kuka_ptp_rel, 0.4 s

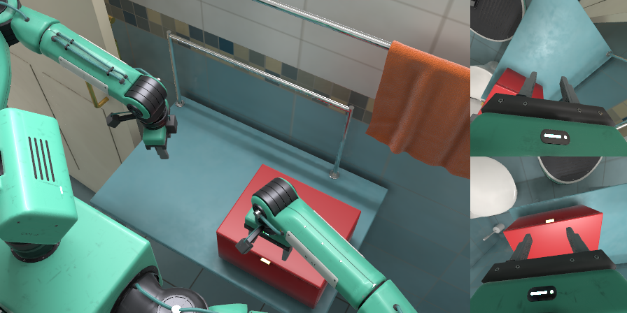R joints 80 65 -85 138 -96 90 -108, 387 -257 226, 0 1 -100, 0 100 1, 73. L joints 108 33 -106 124 91 -77 30, 466 90 280, 14 1 -99, 86 50 12, 50. Torso joints 686. Base. Camera -87 -480 1328, 48 31 -82, 53 -85 -1

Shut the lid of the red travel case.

R: PTP_REL {A1 3.17, A2 -0.22, A3 3.62, A4 -2.67, A5 5.46, A6 3.39, A7 -2.37}
R: GRIP(76.8)
L: PTP_REL {A1 -0.66, A2 -0.11, A3 -0.54, A4 0.05, A5 -0.98, A6 0.47, A7 0.31}
SET_torso({t1 7.4})
